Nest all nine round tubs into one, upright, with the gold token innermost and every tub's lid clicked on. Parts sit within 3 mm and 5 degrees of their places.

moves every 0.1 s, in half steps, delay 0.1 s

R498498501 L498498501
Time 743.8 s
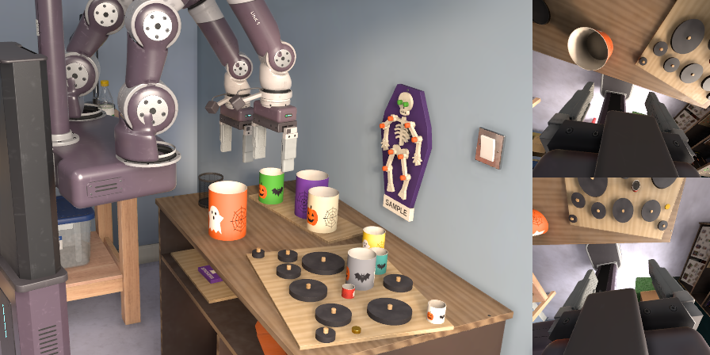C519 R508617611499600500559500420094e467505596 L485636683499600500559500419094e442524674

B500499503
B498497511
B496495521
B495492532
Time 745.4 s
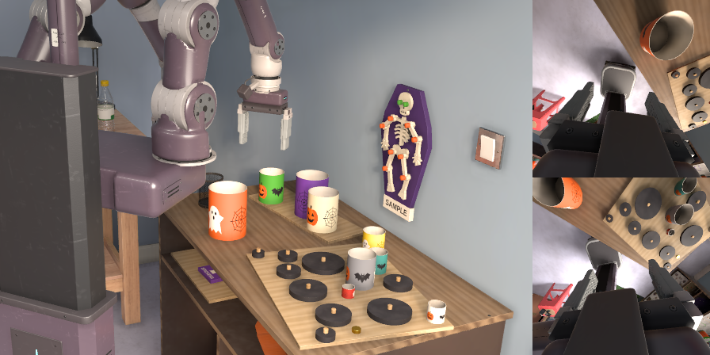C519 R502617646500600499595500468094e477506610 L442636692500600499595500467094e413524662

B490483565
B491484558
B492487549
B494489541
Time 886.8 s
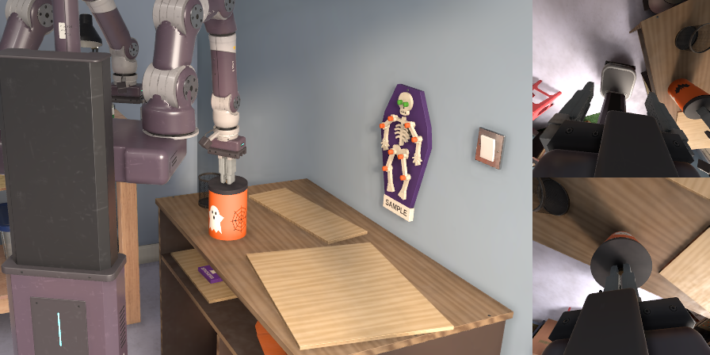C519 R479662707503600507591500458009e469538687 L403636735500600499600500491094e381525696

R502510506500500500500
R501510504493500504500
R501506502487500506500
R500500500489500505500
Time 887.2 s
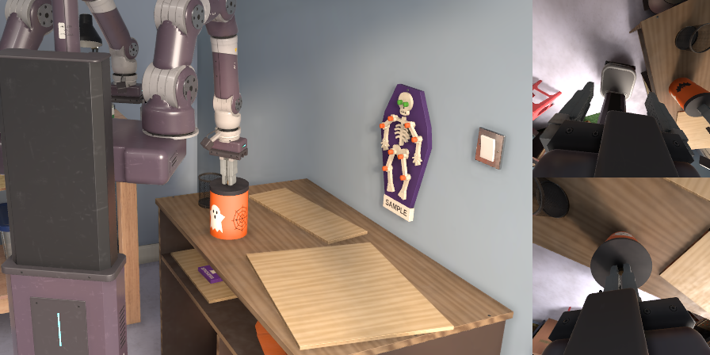C519 R479664709502600505591500458009e470540689 L403636735500600499600500491094e381525696

hold
R498498499
hold
hold
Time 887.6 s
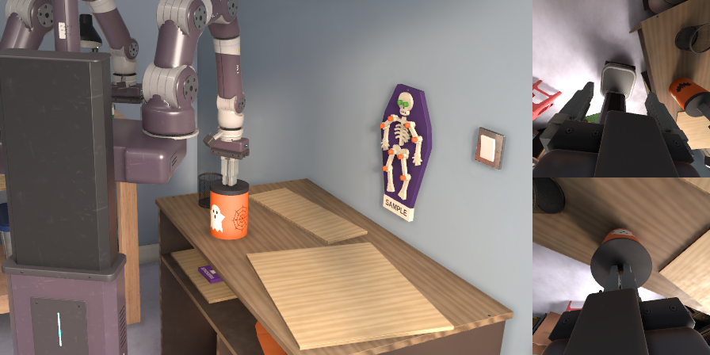C519 R480665709500600500591500458009e471541690 L403636735500600499600500491094e381525696

hold
hold
R500500500
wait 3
R498508499
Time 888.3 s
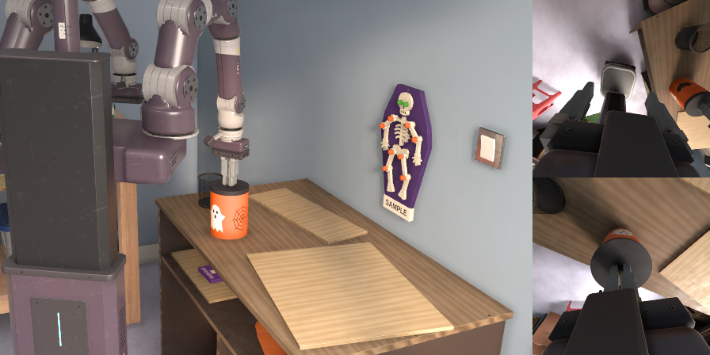C519 R480665709500600500591500458009e471541691 L403636735500600499600500491094e381525696

R498520499
R499524498
R499528498
R499528498
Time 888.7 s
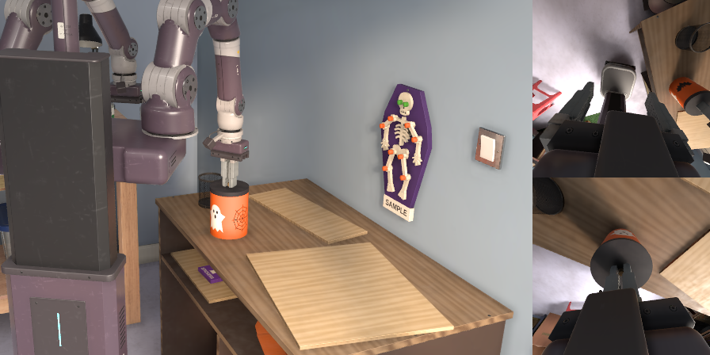C519 R480666709500600500591500458010e472542692 L403636735500600499600500491094e382525697

R499526498
R499512498
R499494496
R495480491
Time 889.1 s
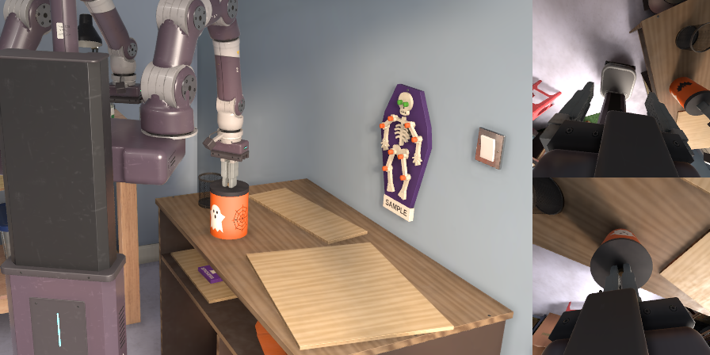C519 R480666709500600500591500458009e472542691 L402636735500600499600500491094e381525697

R492470486
R492476488
hold
R498494499
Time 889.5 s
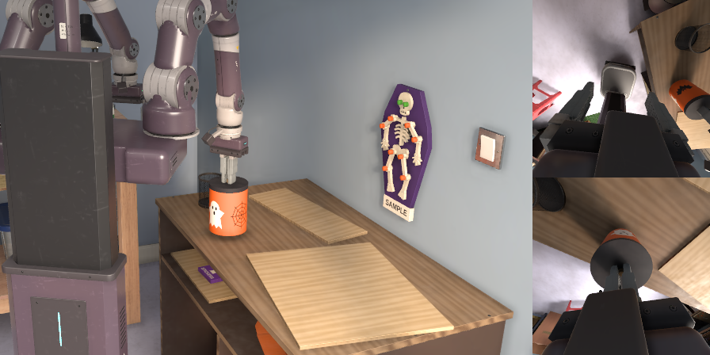C519 R479663707500600500591500458009e470538689 L403636735500600499600500491094e381525696

hold
hold
R499504498
R499510496
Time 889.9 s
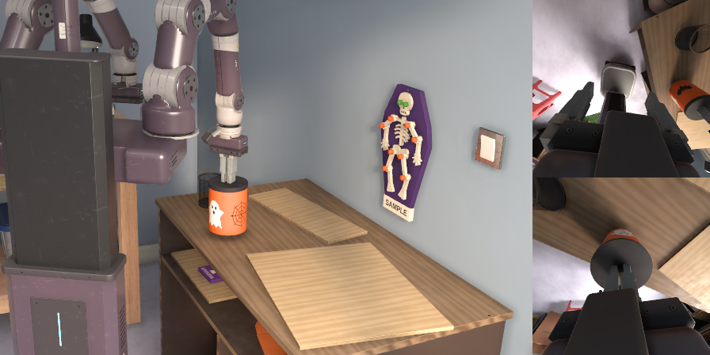C519 R479662708500600500591500458009e470538689 L403636735500600499600500491094e381525696

R498512499
R498510499
hold
hold
